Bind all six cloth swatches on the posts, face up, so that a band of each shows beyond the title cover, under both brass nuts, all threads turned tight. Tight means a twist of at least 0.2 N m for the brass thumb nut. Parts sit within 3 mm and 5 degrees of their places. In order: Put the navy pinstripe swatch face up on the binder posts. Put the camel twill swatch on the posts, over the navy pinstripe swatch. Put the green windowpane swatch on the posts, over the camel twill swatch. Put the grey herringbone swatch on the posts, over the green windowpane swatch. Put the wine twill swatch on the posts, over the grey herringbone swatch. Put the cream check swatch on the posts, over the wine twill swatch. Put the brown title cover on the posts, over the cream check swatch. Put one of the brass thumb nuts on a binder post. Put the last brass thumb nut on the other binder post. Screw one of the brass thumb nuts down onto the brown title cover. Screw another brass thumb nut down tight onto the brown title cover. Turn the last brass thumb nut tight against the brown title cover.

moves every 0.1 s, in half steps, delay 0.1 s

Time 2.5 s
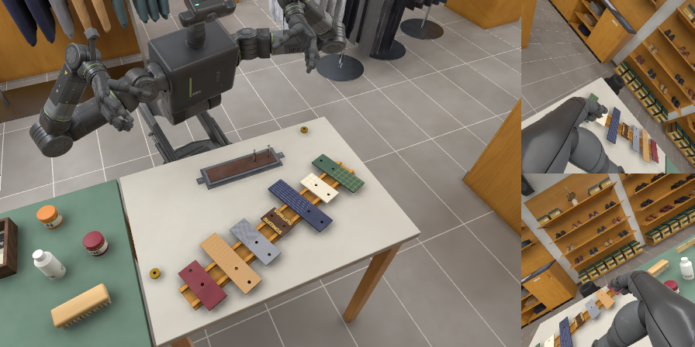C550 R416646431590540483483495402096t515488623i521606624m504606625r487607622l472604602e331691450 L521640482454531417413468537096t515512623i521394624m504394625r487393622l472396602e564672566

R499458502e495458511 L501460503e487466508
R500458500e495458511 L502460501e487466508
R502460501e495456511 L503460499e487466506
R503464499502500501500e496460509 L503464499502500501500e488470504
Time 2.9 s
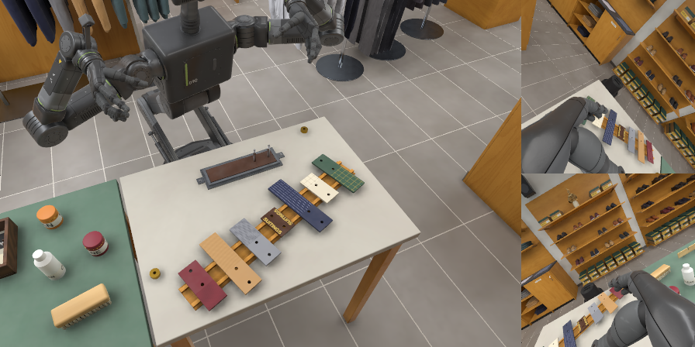C550 R416638430590540483483495401096t515488623i521606624m504606625r487607622l472604602e330683452 L521632482453531417413468537096t515512623i521394624m504394625r487393622l472396602e562665567

R503462499e496458509 L503464499e487470501
R501468498e500466507 L504470498e486476503
R502482497e504484505 L504484498502500501500e490488501
R504496498502500501500e507496500 L504496498e493500496
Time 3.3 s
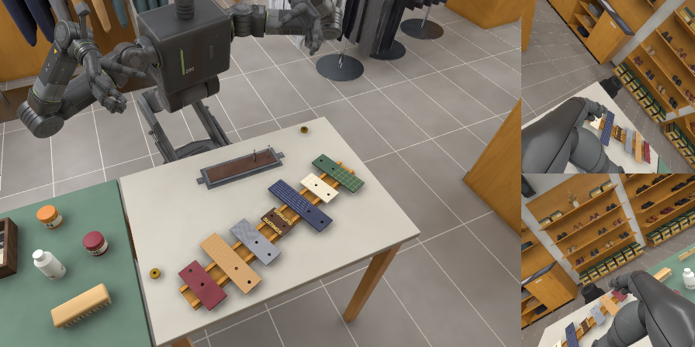C550 R416632430590541483483496401096t515488623i521606624m504606625r487607622l472604602e330676454 L521626481453532418413467537096t515512623i521394624m504394625r487393622l472396602e559660568

hold
L500500500
hold
hold
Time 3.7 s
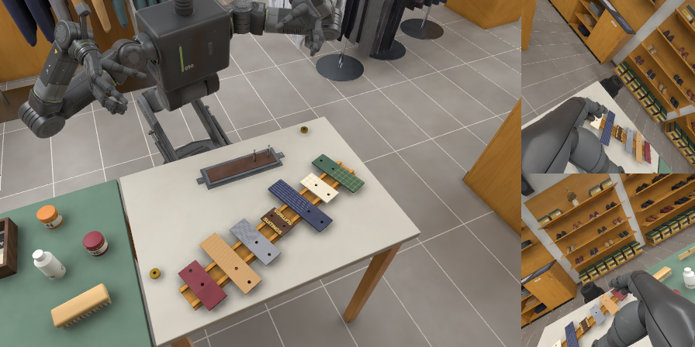C550 R417633429589541484484497401096t515488623i521606624m504606625r487607622l472604602e331677453 L522627481453532418413466536096t515512623i521394624m504394625r487393622l472396602e559661567

hold
B508499501
B522498504
B537497507
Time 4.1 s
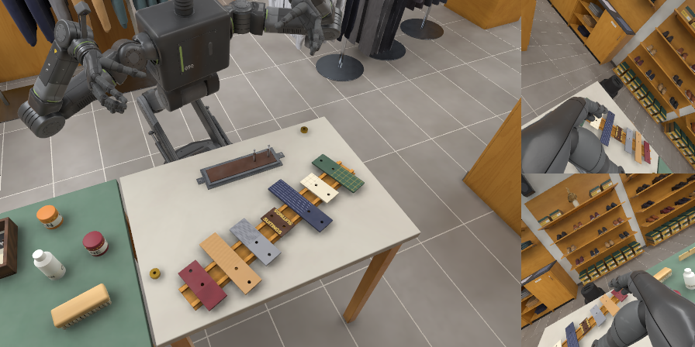C550 R418632428590541484484496401096t515488623i521606624m504606625r487607622l472604602e333676450 L522626480454532417413467536096t515512623i521394624m504394625r487393622l472396602e561661565

B547496509
B549496509
B544496508
B531497506
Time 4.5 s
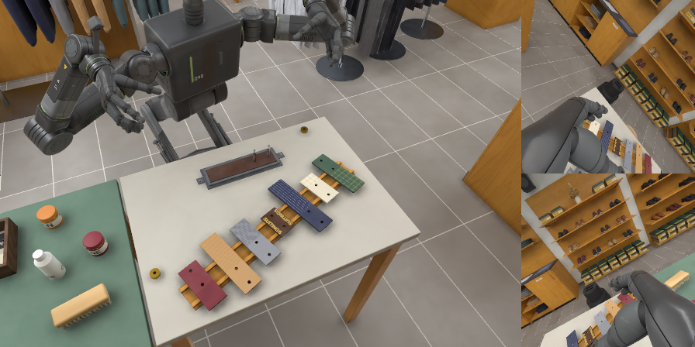C550 R434633409590542486486497401096t515488623i521606624m504606625r487607622l472604602e346676431 L537628463455533417412466534096t515512623i521394624m504394625r487393622l472396602e571661552

B515499503
hold
hold
hold
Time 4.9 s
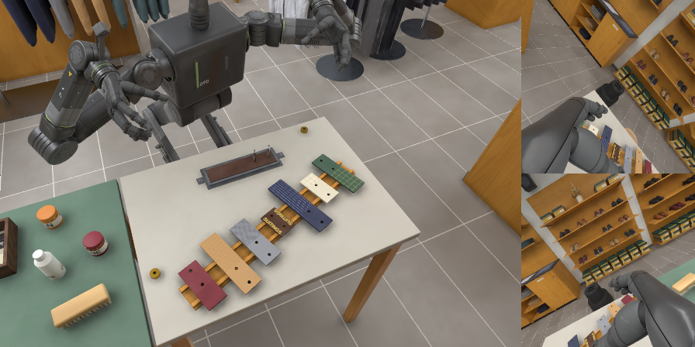C550 R435632408590541486487496401096t515488623i521606624m504606625r487607622l472604602e349677428 L538626463456532416412467534096t515512623i521394624m504394625r487393622l472396602e573661550

hold
hold
hold
hold
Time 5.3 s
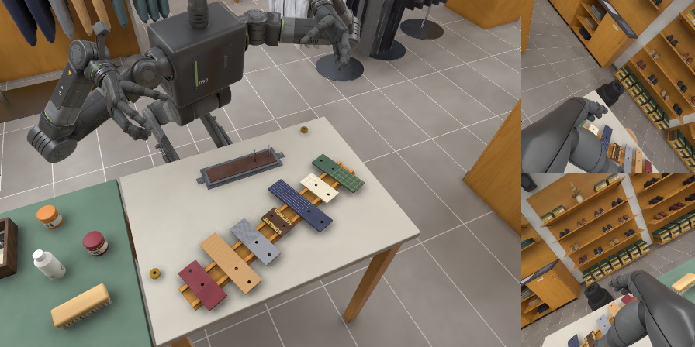C550 R436633407590542487487497401096t515488623i521606624m504606625r487607622l472604602e348676428 L538627462456532416412466533096t515512623i521394624m504394625r487393622l472396602e573661549

hold
hold
hold
E497507
E487529
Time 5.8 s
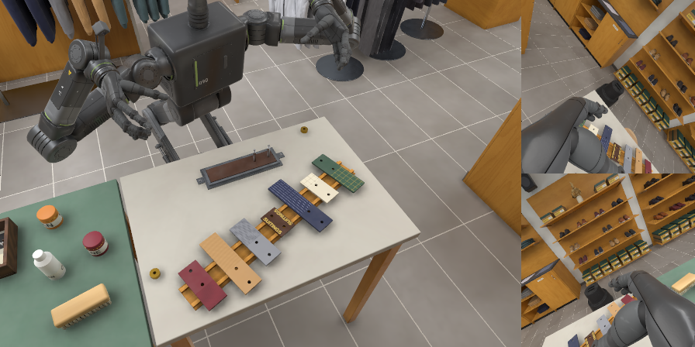C550 R435633407590541487487496401096t515488623i521606624m504606625r487607622l472604602e348676428 L538627462456532416412466533096t515512623i521394624m504394625r487393622l472396602e573661549

E472560
E459588
E454599
E459588
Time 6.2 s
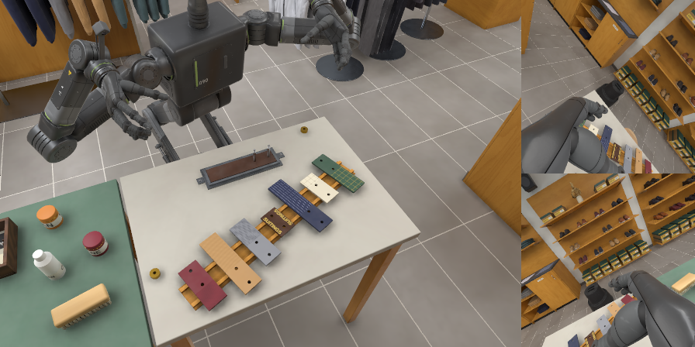C550 R435633407590541487487496401096t515488623i521606624m504606625r487607622l472604602e348676428 L538627462456532416412466533096t515512623i521394624m504394625r487393622l472396602e573661549

E473559
hold
hold
hold
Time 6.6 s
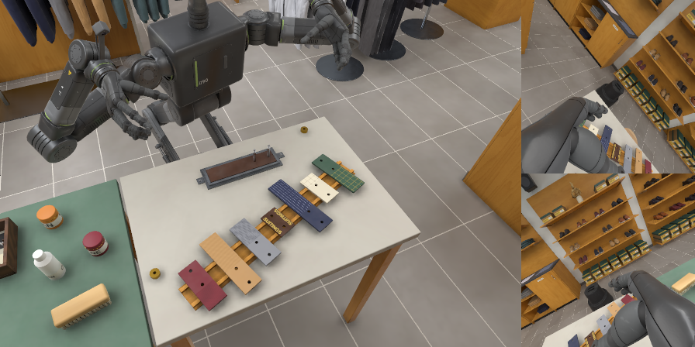C550 R435633407590541487487496401096t515488623i521606624m504606625r487607622l472604602e348676428 L538627462456532416412466533096t515512623i521394624m504394625r487393622l472396602e573661549

hold
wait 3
Li499500500m500507500r500502500
Li497500500m500533494r500520501l501508504
Li495500500m501556473r501552487l503537506
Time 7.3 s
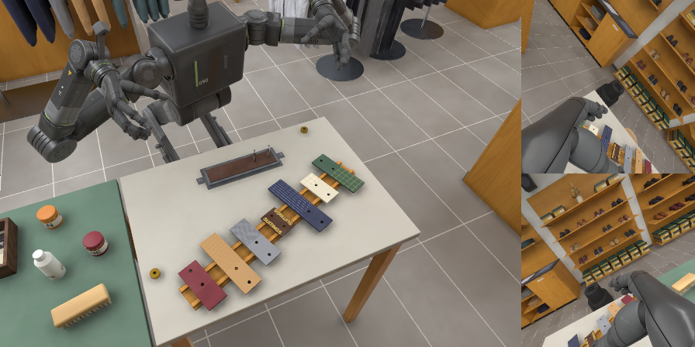C550 R435633407590541487487496401096t515488623i521606624m504606625r487607622l472604602e348676428 L538627462456532416412466533096t515512623i520394624m504405625r487399622l472397603e573661549

Li495500500m502551457r502563458l507561486
Lm501528460r502543447l506554460
Lr502515460l505528455
Lm501503492r501501486l501504473
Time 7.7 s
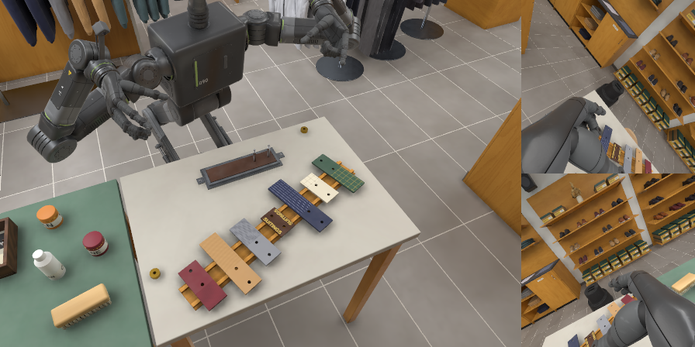C550 R435633407590541487487496401096t515488623i521606624m504606625r487607622l472604602e348676428 L538627462456532416412466533072t515512623i515395624m506456580r490460572l479462572e573661549

Lm501501495r500500498l500500491
Lr500500498
Lr500499497l500500498
Ri499500500m500495500r500499500
Ri497500500m500471496r500482501l500495503 Lr500500498l500500498
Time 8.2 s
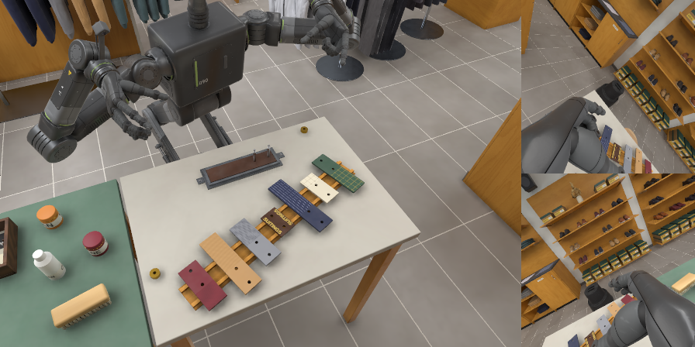C550 R435633407590541487487496401096t515488623i521606624m504606625r487607622l472604602e348676428 L538627462456532416412466533072t515512623i515395624m507457575r490460567l479461562e573661549

Ri495500500m501446477r501452490l503467506 Ll500500498
Ri495500500m502447460r502437461l507440489
Rm502468455r502456449l507442460
Rr501482459l502470454
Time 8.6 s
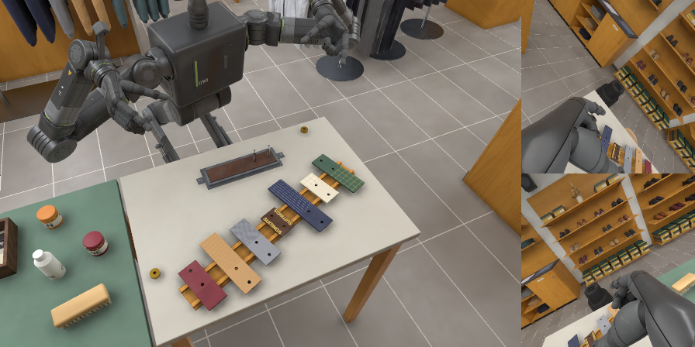C550 R435633407590541487487497401074t515488623i516605624m505549595r489547598l477556602e348676428 L538627462456532416412466533072t515512623i515395624m507457575r490460566l478461560e573661549

Rm500499489r501497483l500494469
Rm500500496r501499496l501501489
Rr500500495l501500496
Rr500501496
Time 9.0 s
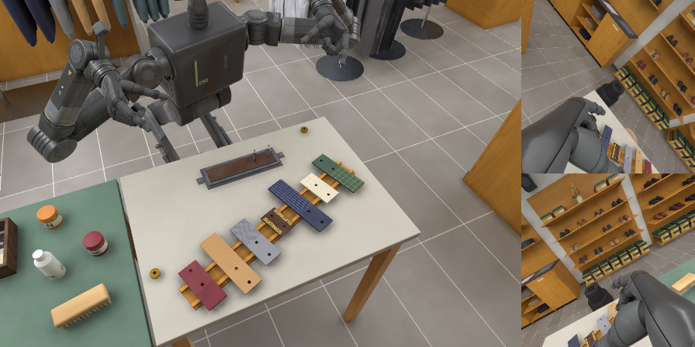C550 R435633407590541487487496401072t515488623i515605624m506544575r490539570l478539561e348676428 L538627462456532416412466533072t515512623i515395624m507457575r490460566l478461560e573661549

Rr500500498
R504500502498498504500r500500499
R506504500498494506500
R509506499496490509500e506502496
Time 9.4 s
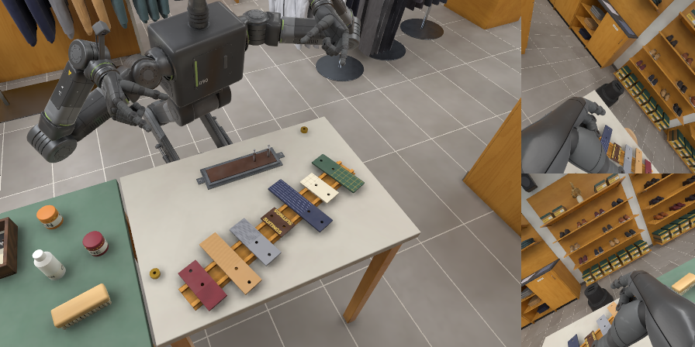C550 R436633407589543487488496401072t515488623i515605624m506544574r490540567l479539560e348676428 L538627462456532416412466533072t515512623i515395624m507457575r490460566l478461560e573661549

R512508498495486513500e509504493
R516510498493482517500e510500491
R520514498492480518500e510500491
R521516496491476522500e511498489
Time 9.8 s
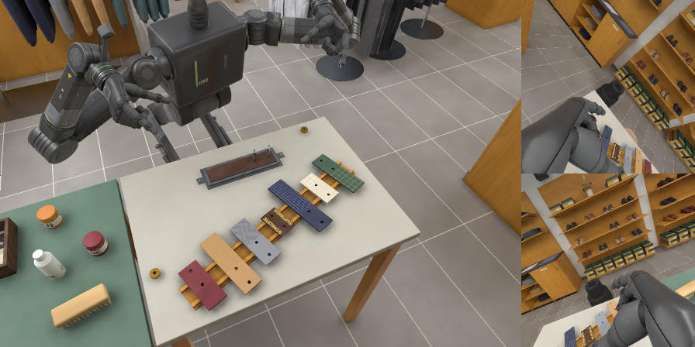C550 R438636406586551495499491400072t515488623i515605624m506544574r490540566l479539560e350676426 L538627462456532416412466533072t515512623i515395624m507457575r490460566l478461560e573661549

R523518497488472523500e511498489
R526520495486468524500e514500486
R528522496484464524500e514500488
R530522495481462525500e514498486
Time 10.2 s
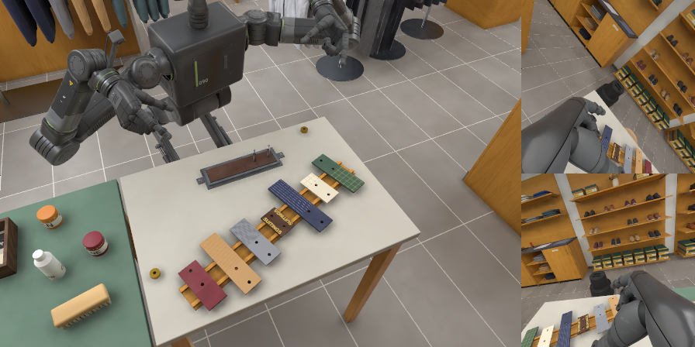C550 R443640406576565507521485404072t515488623i515605624m506544574r490540566l479539560e353676424 L538627462456532416412466533072t515512623i515395624m507457575r490460566l478461560e573661549

R530526495478458526500e517496485
R531526493477456525500e520496482
R532526491474454522500e520494484
R532528490472452521500e520492484
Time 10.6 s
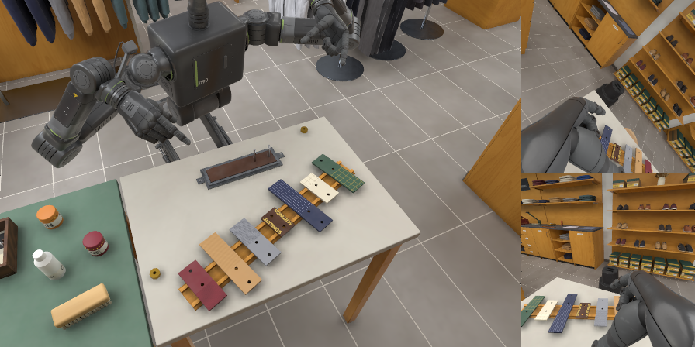C550 R449647404560578516552478418072t515488623i515605624m506544574r490540566l479539560e356675421 L538627462456532416412466533072t515512623i515395624m507457575r490460566l478461560e573661549

R532528490471452518500e520490484
R533530488467450517500e522490483
R533530483466450514500e520488484
R532530481465450511500e520484484
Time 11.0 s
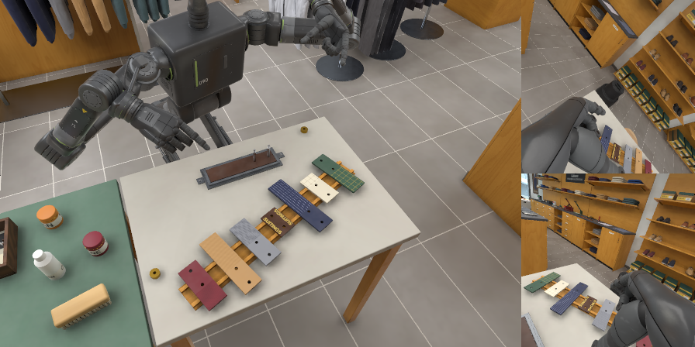C550 R455654402542589517580472447072t515488623i515605624m506544574r490540566l479539560e361673417 L538627462456532416412466533072t515512623i515395624m507457575r490460566l478461560e573661549

R531530478464452509500e517482485
R532530476463452506500e519480486
R530530474464454504500e516478487
R527528472464456504500e515478489
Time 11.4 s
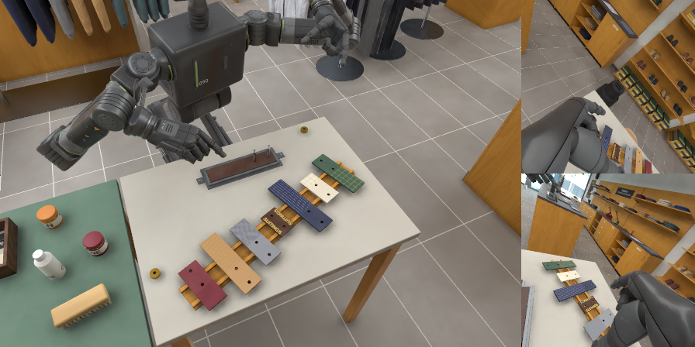C550 R461660396533594507594469485072t515488623i515605624m506544574r490540566l479539560e365669414 L538627462456532416412466533072t515512623i515395624m507457575r490460566l478461560e573661549

R525530467462458502500e515478489
R523528464463460500500e515476489
R522530464463464500500e512480492
R519526460463468500500e512478492
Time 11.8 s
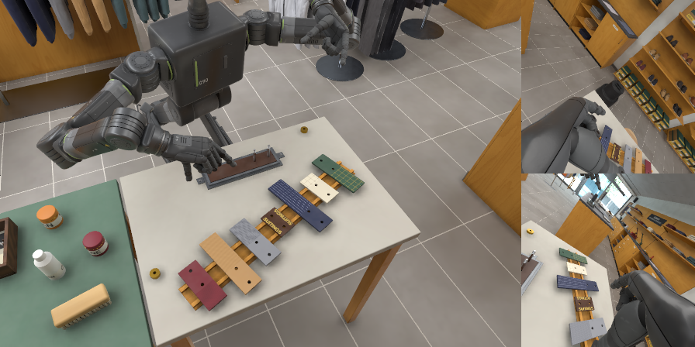C550 R466667388531595492594471520072t515488623i515605624m506544574r490540566l479539560e368664412 L538627462456532416412466533072t515512623i515395624m507457575r490460566l478461560e573661549

R515522459464470498500e511476494
R511524459464472498500e509478495
R508518460466474499500e505478498
R505520461468478500500e505480498
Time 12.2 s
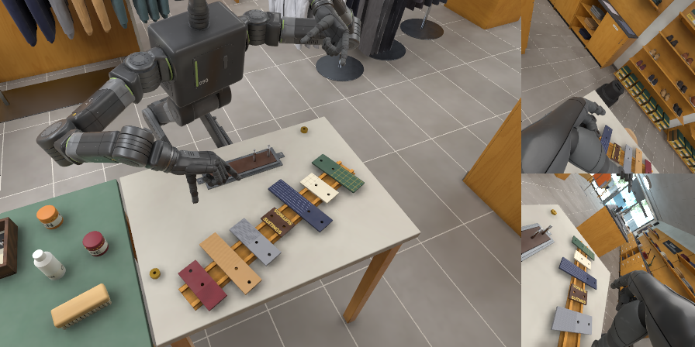C550 R469672379536590476586478546072t515488623i515605624m506544574r490540566l479539560e370659411 L538627462456532416412466533072t515512623i515395624m507457575r490460566l478461560e573661549

R503514460470480499500e505480498
R500512463472482499500e505482498
R499510465474484500500e508484497
R498508469477488499500e505486498
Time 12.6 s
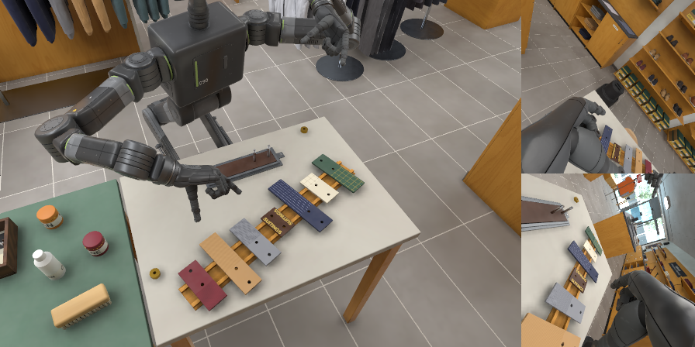C550 R470675370540584463579489561072t515488623i515605624m506544574r490540566l479539560e371656410 L538627462456532416412466533072t515512623i515395624m507457575r490460566l478461560e573661549

R496506472480490500500e502488501
R494504478483492499500e503490499
R496500483487494501500e499490502
R496502488489496500500e500494500
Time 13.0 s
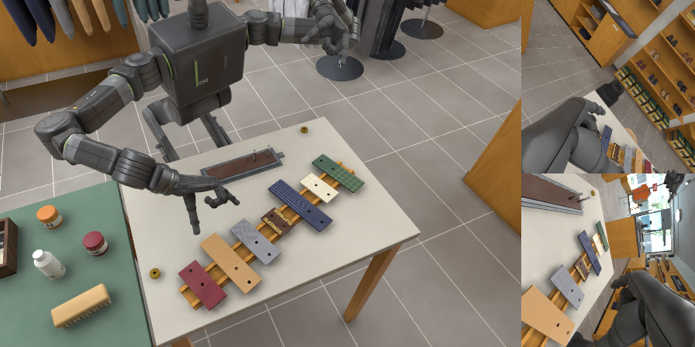C550 R470677364543578455574497567072t515488623i515605624m506544574r490540566l479539560e371653410 L538627462456532416412466533072t515512623i515395624m507457575r490460566l478461560e573661549

R499498493
R498498499497498501500
hold
hold
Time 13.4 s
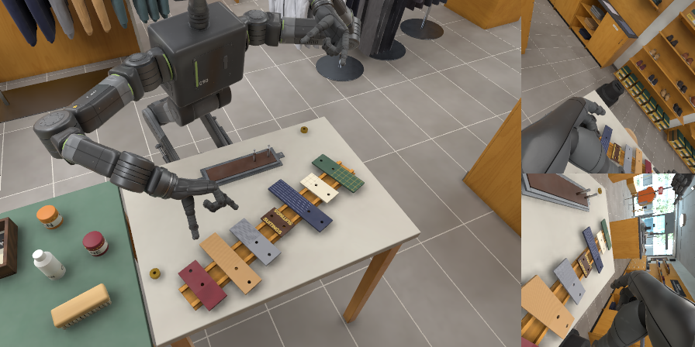C550 R469677362544577453573500568072t515488623i515605624m506544574r490540566l479539560e372653410 L538627462456532416412466533072t515512623i515395624m507457575r490460566l478461560e573661549

hold
hold
hold
R500496504
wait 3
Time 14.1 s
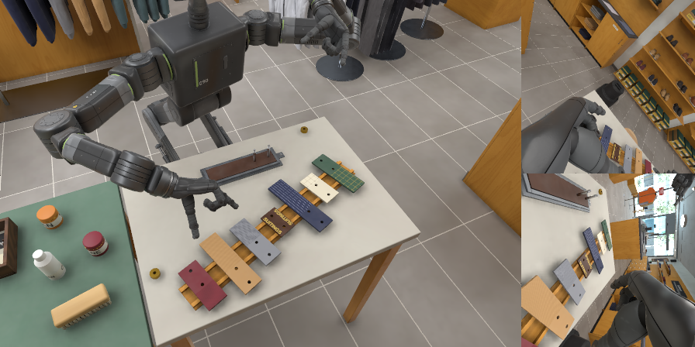C550 R469677363544577453573500568072t515488623i515605624m506544574r490540566l479539560e372653410 L538627462456532416412466533072t515512623i515395624m507457575r490460566l478461560e573661549

hold
R505512493t500503501i500491502 L499510491500508489500t500497501i500509502
R513528484t500509502i500486502 L498522480501516477500t500491502i500514502
R525550471t500511501i500484501 L499540461503524462500t500489501i500516501
R532562464t500512500i500494500 L498552447504532454500t500488500i500506500
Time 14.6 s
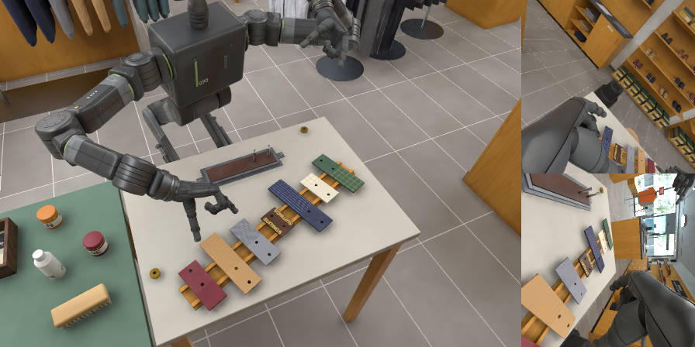C550 R471681360544577453573500568061t515493625i515594626m506544574r490540566l479539560e375655409 L538630459454538420412475540061t515507625i515406626m507457575r490460566l478461560e573664549

R534572460t500510500i500496500 L499560441504536448500t500490500i500504500
R534572460t500503500i500495500e553524483 L497560440503538445500t500497500i500505500m500500499
R534570460t500512501i501483500m500499498r500501498l500501498e556524486 L496558442501536444500t500488501i501517500m500500497r500499498l501499498
R533566462t500503500i500498500m500499500r500501500l500501500e559526488 L494560441503536445500t500497500i500502500m500500499r500499500l501500500
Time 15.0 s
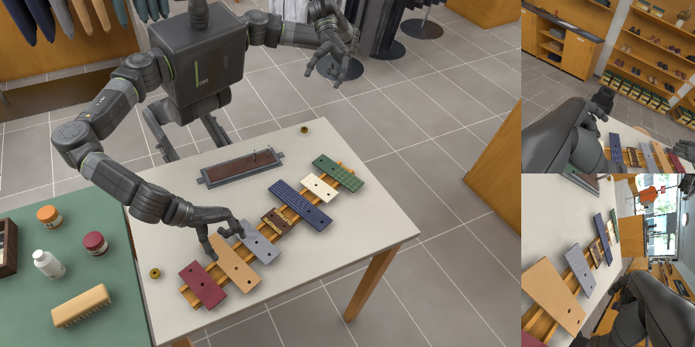C550 R478696352544577454573500569046t515504625i515586626m506544574r490540566l479539560e385660406 L538643447452558434421505561046t515496625i515414626m507457574r490460566l478461560e572670545

R526556468t500501500i500505500m500500501 L494560441503536445500t500499500i500495500m500500501r500500501
R520540478r500500501l500500501 L494560441503538445500l500500501
R511520489 L494560441503538445500
L493560443503536447500
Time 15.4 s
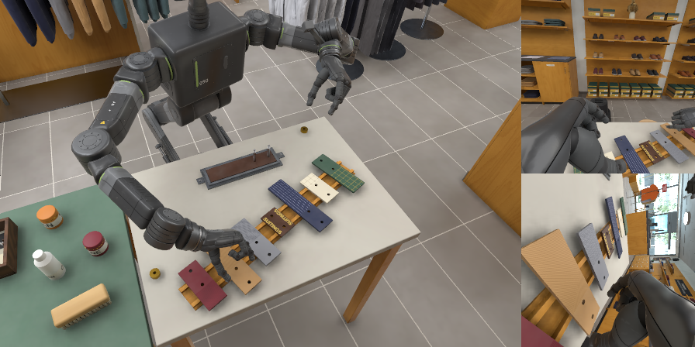C550 R483707345544577454573500568044t515506625i515587626m506544574r490541566l478540559e393664404 L537657435462576447446529579044t515494625i515413626m507457574r490460566l479461560e570672538

L491560442503536447500
L491560442503536447500
L492562440503538445500
R499498502 L491562442503536445500
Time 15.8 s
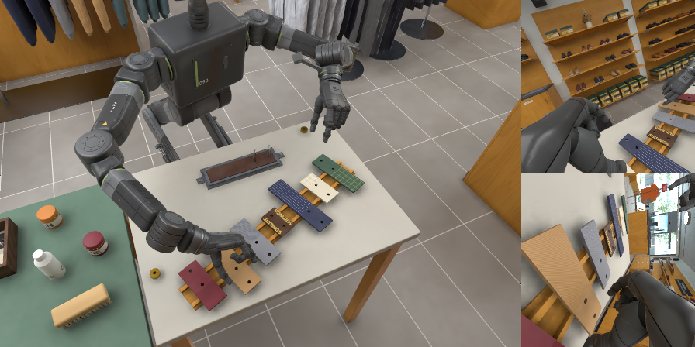C550 R484707345544577453573500568045t515506625i515588626m506544575r490541566l478540559e393664404 L536670423481588457482540590045t515494625i515412626m507457575r490460566l479461560e567673529

L493562445501536444500
L493562445501536446500e482492454
L493562445503536447500
L491562444503538445500
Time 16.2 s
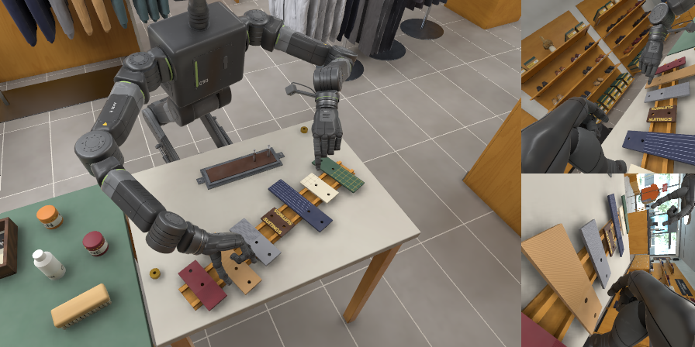C550 R483707345544577453573500568045t515506625i515588626m506544575r490541566l478540559e393664404 L536684410505592461521537590045t515494625i515412626m507457575r490460566l479461560e564672520

L490562446503538445500
L493564445503536447500
L493566445503536447500
L493562449502536449500
